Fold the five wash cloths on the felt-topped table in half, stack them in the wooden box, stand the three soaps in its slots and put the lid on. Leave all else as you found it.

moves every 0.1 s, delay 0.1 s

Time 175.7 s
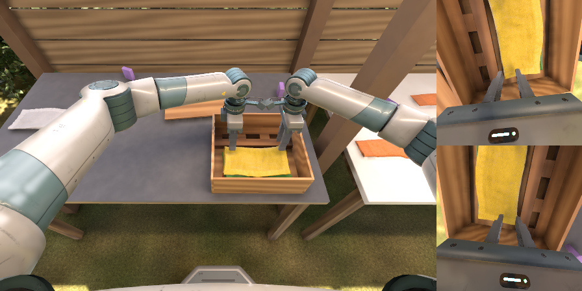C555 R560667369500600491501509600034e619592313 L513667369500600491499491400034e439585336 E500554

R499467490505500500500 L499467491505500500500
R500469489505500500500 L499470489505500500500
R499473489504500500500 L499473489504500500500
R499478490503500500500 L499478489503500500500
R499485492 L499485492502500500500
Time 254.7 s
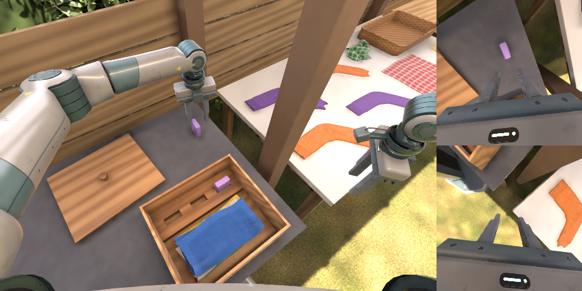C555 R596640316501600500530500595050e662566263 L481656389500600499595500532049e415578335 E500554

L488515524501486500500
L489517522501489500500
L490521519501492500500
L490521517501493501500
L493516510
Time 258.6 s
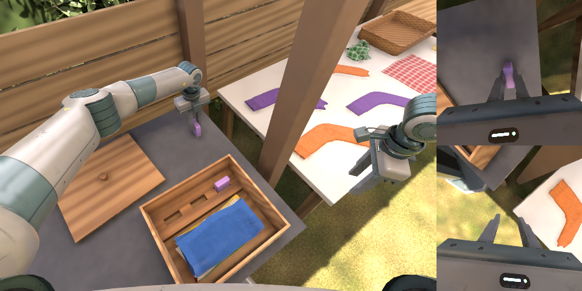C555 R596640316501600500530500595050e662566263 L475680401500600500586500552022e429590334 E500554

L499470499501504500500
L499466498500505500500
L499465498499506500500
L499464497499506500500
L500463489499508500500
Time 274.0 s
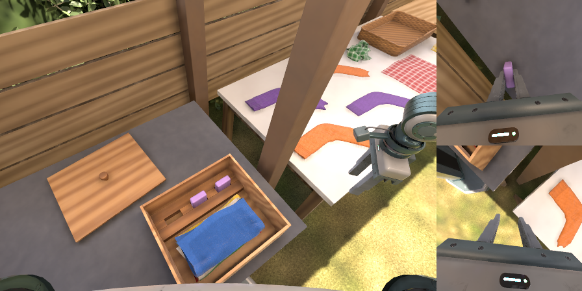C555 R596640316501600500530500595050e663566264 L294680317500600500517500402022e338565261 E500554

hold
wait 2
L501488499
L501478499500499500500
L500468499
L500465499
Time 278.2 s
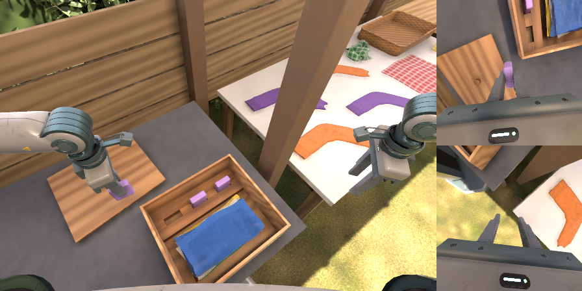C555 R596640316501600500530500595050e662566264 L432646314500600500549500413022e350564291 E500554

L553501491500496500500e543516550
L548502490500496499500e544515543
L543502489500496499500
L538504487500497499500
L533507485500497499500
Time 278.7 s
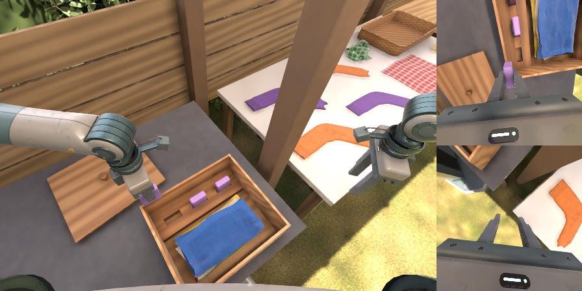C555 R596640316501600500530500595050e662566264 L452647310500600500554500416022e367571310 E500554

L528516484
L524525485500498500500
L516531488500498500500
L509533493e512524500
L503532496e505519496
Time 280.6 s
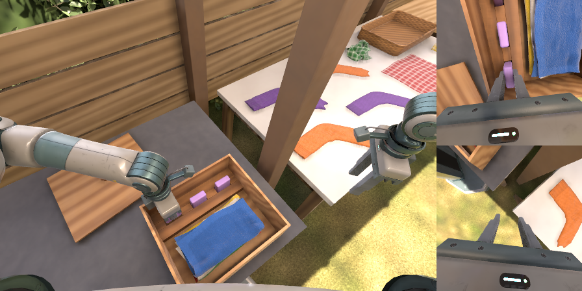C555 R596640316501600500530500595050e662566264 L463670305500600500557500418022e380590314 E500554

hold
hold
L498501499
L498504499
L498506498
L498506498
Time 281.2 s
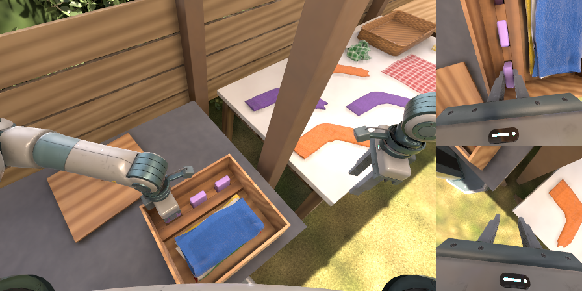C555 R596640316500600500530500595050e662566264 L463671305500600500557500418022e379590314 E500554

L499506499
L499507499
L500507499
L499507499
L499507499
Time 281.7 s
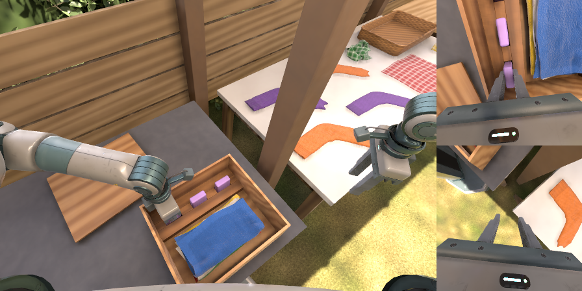C555 R596640316501600500530500595050e662566264 L463674305500600500557500418022e379592313 E500554

L499507499
L499507499
L500506499
L500506499
L500506499
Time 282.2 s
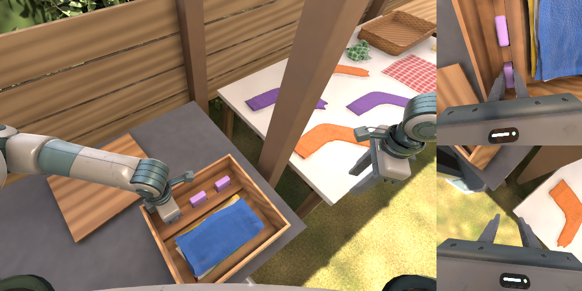C555 R596640316501600500530500595050e662566264 L463677305500600500557500418022e379593312 E500554

hold
L499502499
hold
hold
L499500499500500500514
hold
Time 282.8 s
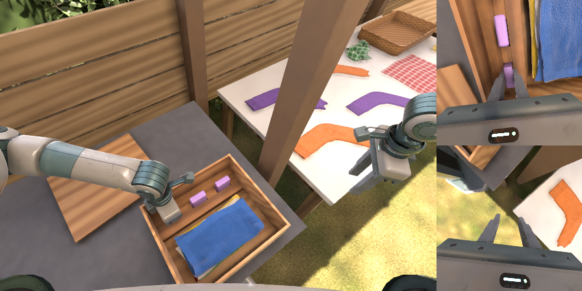C555 R596640316501600500530500595050e662566264 L463678305500600500557500418022e380594312 E500554

hold
hold
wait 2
L499491499
L499483499e500488506
L499474500
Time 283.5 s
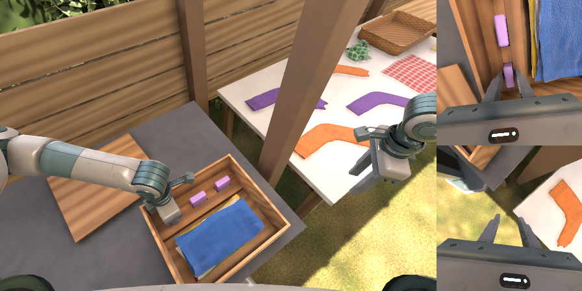C555 R596640316501600500530500595050e662566264 L463677305500600500557500418036e380594312 E500554

L499470500
L499467499
L499464500500500500503
L495461502
L490458507500500500503
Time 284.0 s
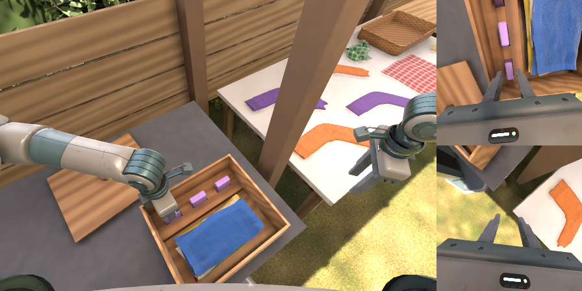C555 R596640316501600500530500595050e662566264 L462665305500600500557500418039e379588314 E500554

L482462512
L475469517500499500503e475467491
L468481520e470471483
L464490522500498500500e468475478
L459497524500498500500
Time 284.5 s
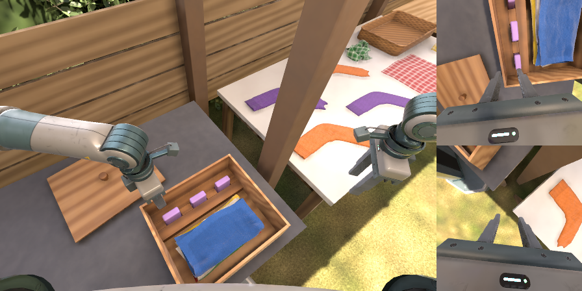C555 R596640316500600500530500595050e662566264 L454653311500600500557500418043e371576313 E500554

L454500525500497500504
L450501526
L447501527500497500500
L447502527
L447502527500497501505
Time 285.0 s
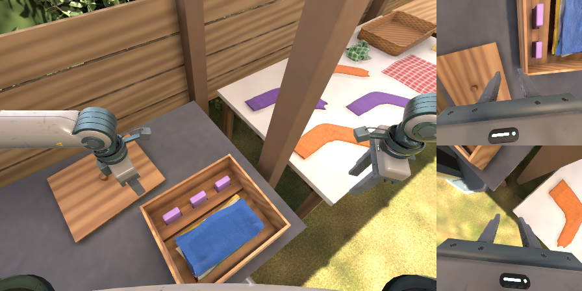C555 R596640316500600500530500595050e662566264 L436653321501600500560499420047e357569300 E500554

L450503526
L452504524501498501500e483489476
L455507522501498500500
L457511521501498500504
L460514519500498500500
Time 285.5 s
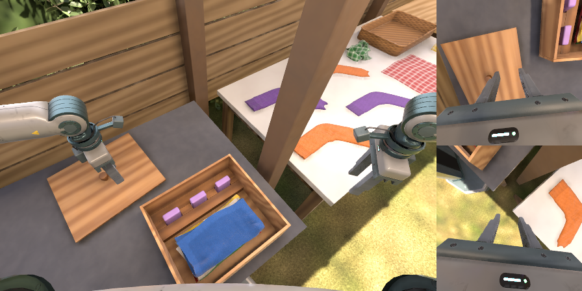C555 R596640316501600500530500595050e662566264 L417655332500600500562500422056e348565288 E500554

L462517518500498500500
L465519517501498500500
L467519515501498501503
L469519513501498501500
L472518512
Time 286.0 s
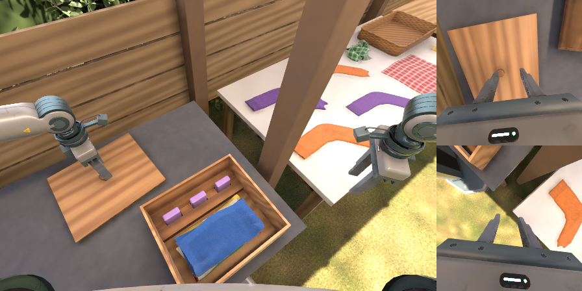C555 R596640316501600500530500595050e662566264 L402662339500600500565500424059e346565283 E500554

L475517511
L479515510500499500500
L486510506
L492505503
hold
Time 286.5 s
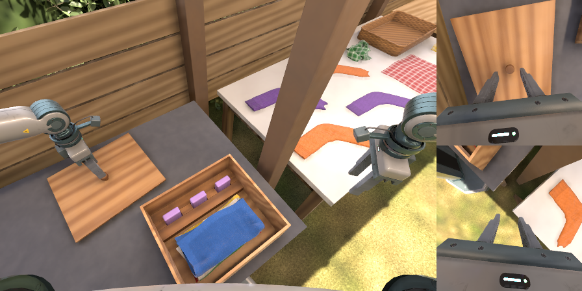C555 R596640316501600500530500595050e663566264 L394669343500600500566499425059e345567282 E500554

hold
L500499499
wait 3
L501499499
hold
hold
L501503498
L501508498500500500497
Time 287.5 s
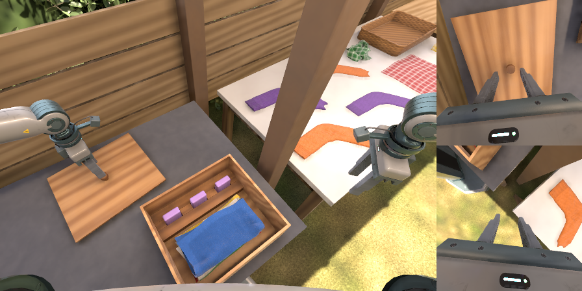C555 R596640316501600500530500595050e662566264 L394669343500600500566500425059e345567282 E500554

L501515497e503504505
L502519498
L502522497501500500497
L501522498501500500496
L500523498500500500497
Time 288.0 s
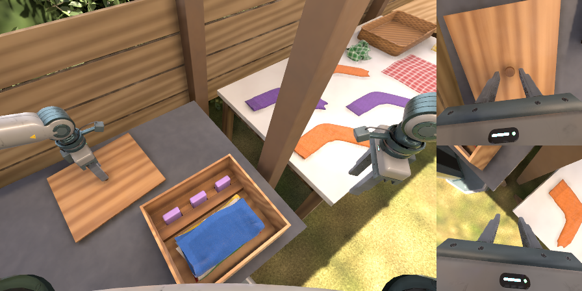C555 R596640316501600500530500595050e662566264 L394675343500600500566500425052e346569283 E500554

L500522498500500500496
L501519499
L500516499
L500510499
L500505499
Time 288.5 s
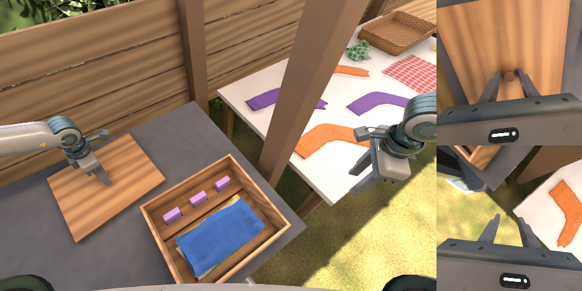C555 R596640316501600500530500595050e662566264 L394683342500600500566500425048e348573285 E500554

hold
hold
hold
L500499499500500500460
L500499499500500500460
L500499499500500500463
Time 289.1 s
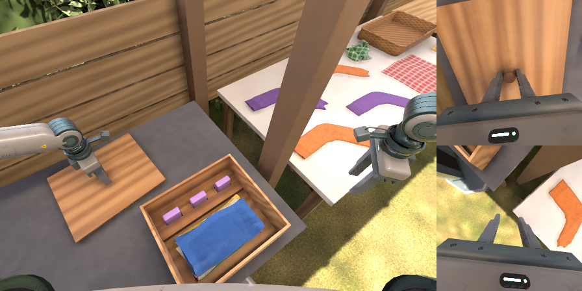C555 R596640316501600500530500595050e662566264 L394684342500600500566500425029e348573285 E500554

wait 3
L500493499
L500487499
L500480500
L501476500
L501472499
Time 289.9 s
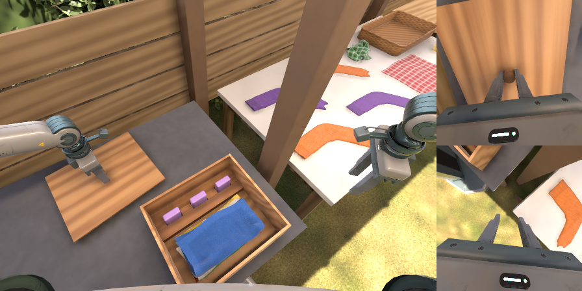C555 R596640316501600500530500595050e663566264 L394681342500600500566500425029e348572284 E500554

L500471499
L501471499
L501471499
L501470499e496486497
L501468499
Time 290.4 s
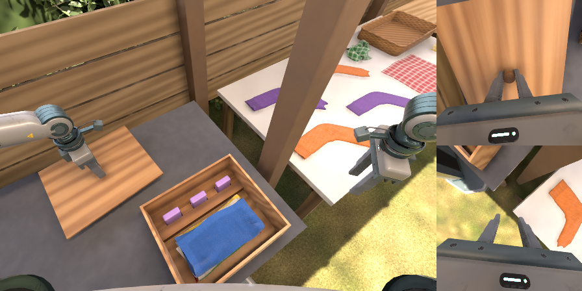C555 R596640316501600500530500595050e663566264 L395671342500600500566500425029e346568282 E500554

L504465498
L508462496
L511460495
L514461493
L517466492
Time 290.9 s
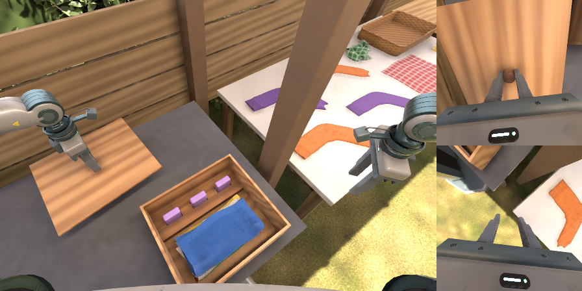C555 R596640316501600500530500595050e663566264 L397658341500600500566500425029e344563280 E500554

L519473492
L521481491500501500500
L523487489
L527491488500502500500
L530492487e507500514
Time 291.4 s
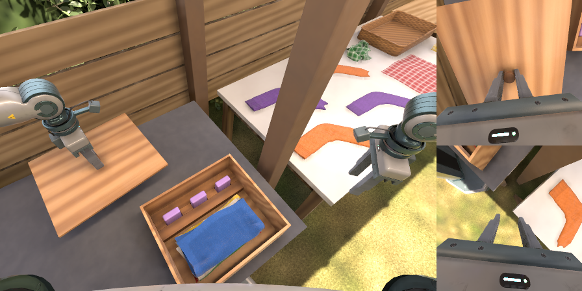C555 R596640316501600500530500595050e663566264 L404649338500600500565500424029e344561281 E500554

L533493485e509500517
L536493484e510500519
L539494483500502499500
L542495482
L544495481
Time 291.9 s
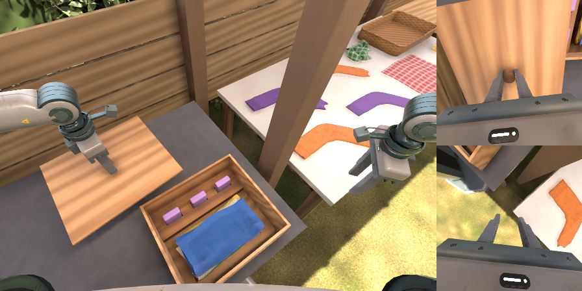C555 R596640316501600500530500595050e663566264 L418648332500600500564500423029e348561287 E500554

L545495480500502500500
L545495480500502500500
L546496479e525507533
L545496480500502499500e528507533
L544497480500502499500e530508533
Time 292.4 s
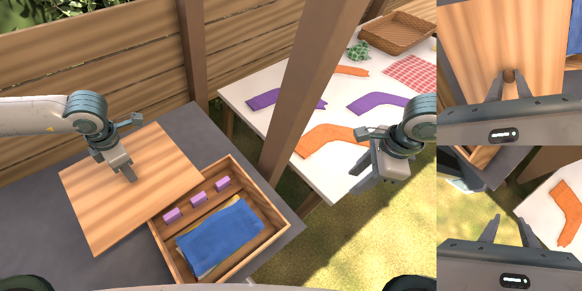C555 R596640316501600500530500595050e662566264 L436647325500600500563500422029e355565298 E500554

L542497481e531509532
L541498481499502500500e533512532
L540498482e534511531
L539498482500502499500e535510529
L538498483500502499500
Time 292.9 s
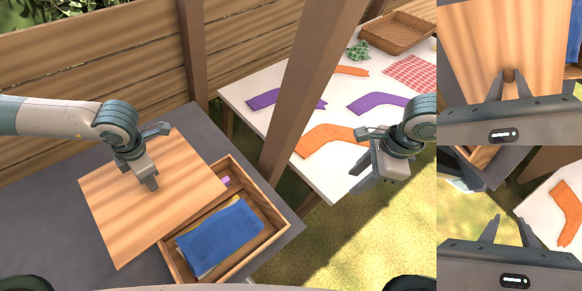C555 R596640316501600500530500595050e662566264 L453647318500600500561500421029e367569311 E500554

L537498483
L536498483500502500500
L535498484
L534499484
L533499484
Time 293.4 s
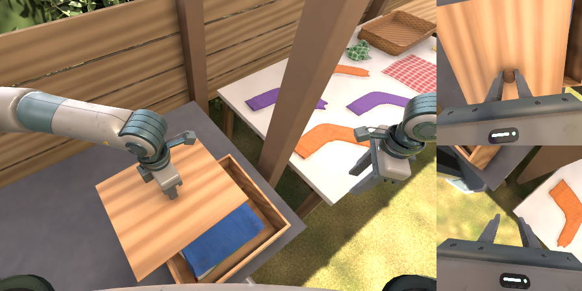C555 R596640316501600500530500595050e662566264 L467647312500600500559500420029e382573322 E500554

L532499485500501499500
L531499485500502499500e537508516
L529499486e535505515
L528499487
L526499487500501500500
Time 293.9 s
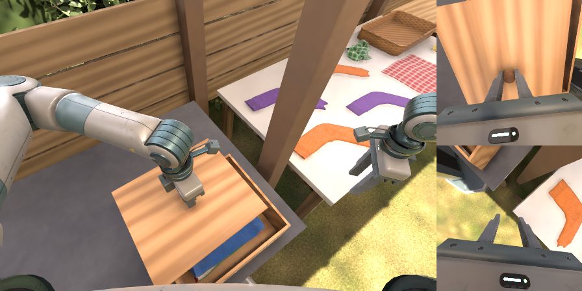C555 R596640316501600500530500595050e662566264 L480648306500600500558500419029e397578329 E500554

L525500488
L524501488500501500500
L522501489
L521502490
L519503490
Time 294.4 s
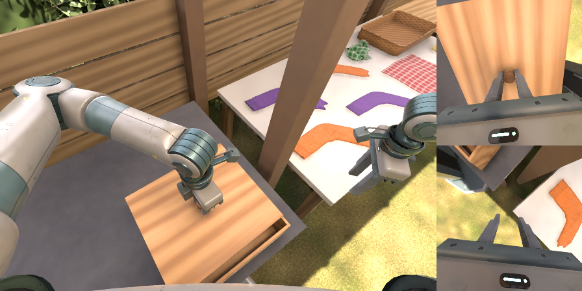C555 R596640316501600500530500595050e662566264 L490649302500600500557500418029e410581333 E500554

L518504491
L516503491500501499500
L511501494
hold
hold
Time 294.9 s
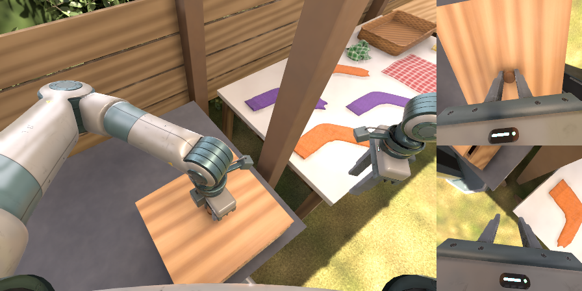C555 R596640316500600500530500595050e662566264 L496651299500600500557500418029e419584334 E500554

L499498499
hold
hold
hold
hold
L498498499
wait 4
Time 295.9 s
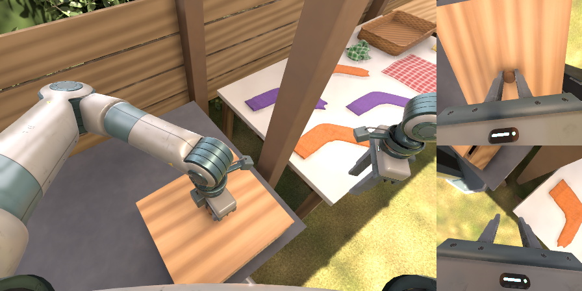C555 R596640316501600500530500595050e662566264 L496651299501600500557500418029e419585334 E500554

L499500498
L499502497
L498504497
L498505498500500501500
L498505498
L499505498
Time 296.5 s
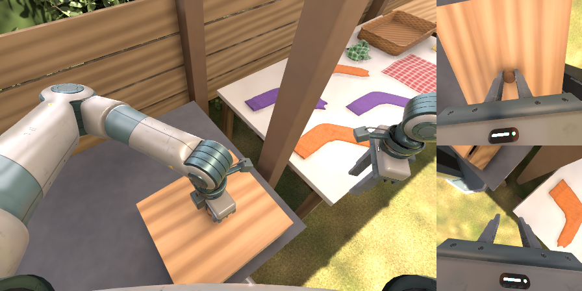C555 R596640316501600500530500595050e662566264 L496653299500600500557500418029e419586334 E500554

L499505499
L499504499
L499503499
L499502499
L499502499
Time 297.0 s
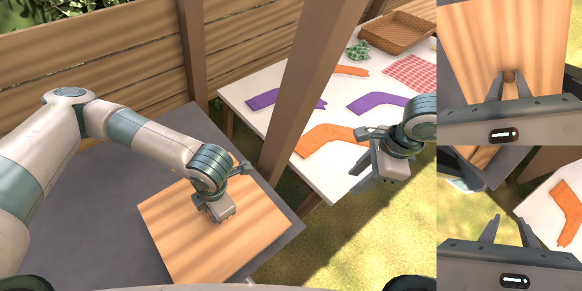C555 R596640316501600500530500595050e662566264 L496656299500600500557500418029e419588333 E500554

L499502499
L499502498
L499502498
L499502499
L499503499
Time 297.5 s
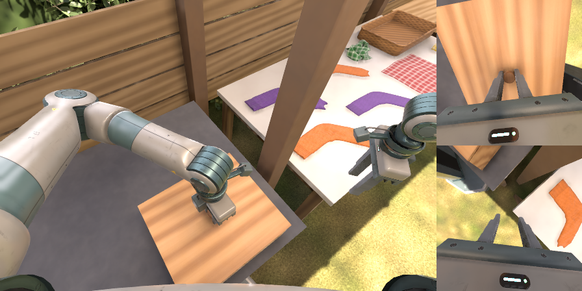C555 R596640316500600500530500595050e662566264 L496657299500600500557500418029e419589333 E500554

L499503499
L499503499
L499498499
hold
hold
hold
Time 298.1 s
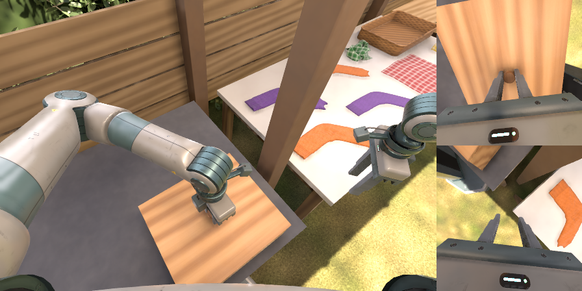C555 R596640316500600500530500595050e662566264 L496658299500600500557500418029e419589332 E500554

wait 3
L499499498
L499500498501499499500
hold
L499502498
hold
L499503498
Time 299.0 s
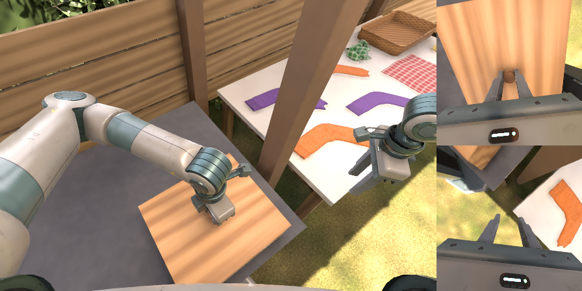C555 R596640316501600500530500595050e662566264 L496658299501600501557500418029e418590332 E500554

L499504498
hold
hold
L499502498
L499501498500500501516
L499500498
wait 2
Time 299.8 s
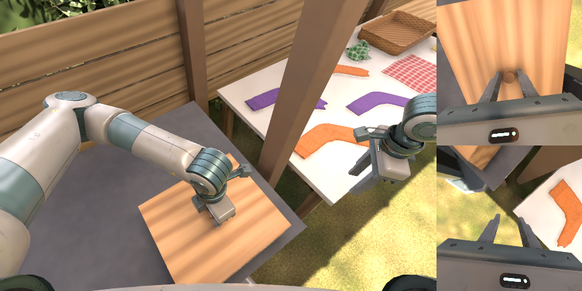C555 R596640316500600500530500595050e662566264 L496658299500600500557500418045e419590332 E500554

L499499499500499500511
hold
hold
L499499499
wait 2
L499490499500500500503
